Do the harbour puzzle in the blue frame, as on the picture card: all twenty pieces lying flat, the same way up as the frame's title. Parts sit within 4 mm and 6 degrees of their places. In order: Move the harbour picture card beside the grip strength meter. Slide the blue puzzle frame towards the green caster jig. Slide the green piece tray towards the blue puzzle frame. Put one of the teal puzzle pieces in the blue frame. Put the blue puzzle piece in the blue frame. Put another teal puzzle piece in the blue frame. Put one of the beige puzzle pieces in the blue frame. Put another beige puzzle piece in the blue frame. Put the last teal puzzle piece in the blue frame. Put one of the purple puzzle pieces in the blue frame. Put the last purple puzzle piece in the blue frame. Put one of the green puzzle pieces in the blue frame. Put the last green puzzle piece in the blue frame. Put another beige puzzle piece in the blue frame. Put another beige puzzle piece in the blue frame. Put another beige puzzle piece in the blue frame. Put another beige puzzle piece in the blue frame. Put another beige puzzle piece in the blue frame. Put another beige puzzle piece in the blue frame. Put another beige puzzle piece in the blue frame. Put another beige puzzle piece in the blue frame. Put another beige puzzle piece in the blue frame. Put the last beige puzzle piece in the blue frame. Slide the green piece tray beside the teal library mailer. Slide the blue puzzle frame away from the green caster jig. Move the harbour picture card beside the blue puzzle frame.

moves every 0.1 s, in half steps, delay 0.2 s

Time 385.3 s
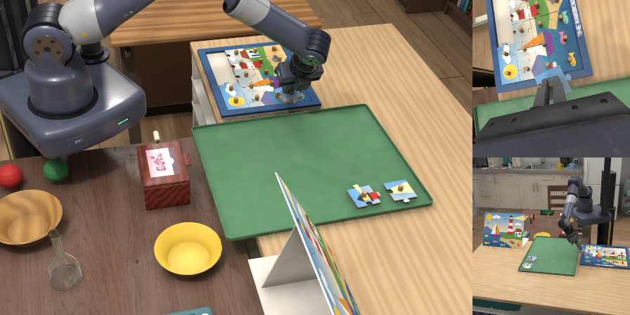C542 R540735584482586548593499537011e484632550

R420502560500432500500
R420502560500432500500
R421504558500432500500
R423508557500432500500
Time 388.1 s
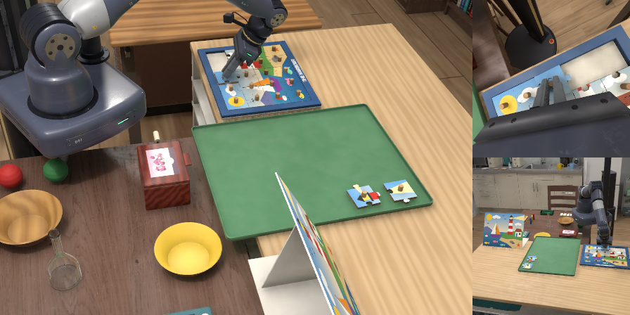C542 R500747616448586496493500600011e476639585

R499506498
R499502498
hold
hold
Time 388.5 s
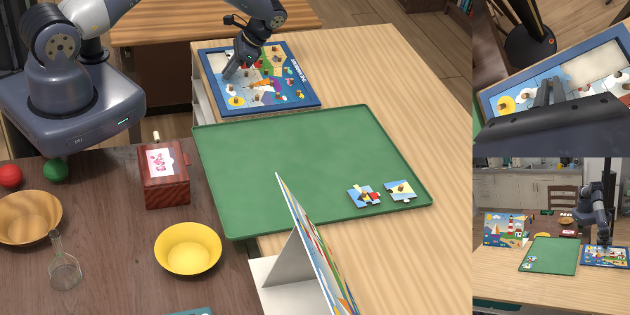C542 R500748616448586496493500600011e476641586

R499502498500500500519
hold
hold
hold
hold
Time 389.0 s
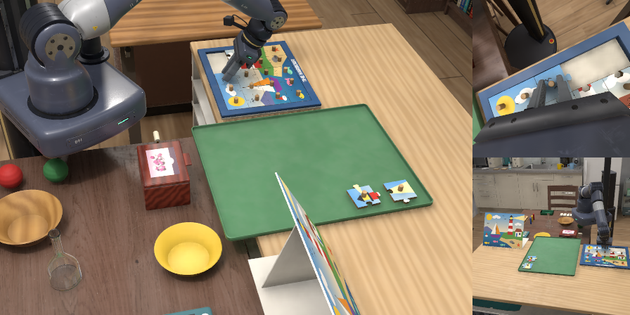C542 R500749616448585496493500600030e477641586

hold
R497488499
R497474499
R503464492501498497500
R510458482501492497500
